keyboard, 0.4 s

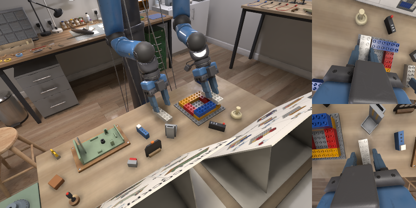R -14 469 523, 22 94 -26, -76 0 -64, 50. L 204 465 580, 29 86 -43, -83 0 -56, 30. Base. Camera 530, -5 66 75, 100 8 0

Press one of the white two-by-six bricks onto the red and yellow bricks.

L> f5 x10
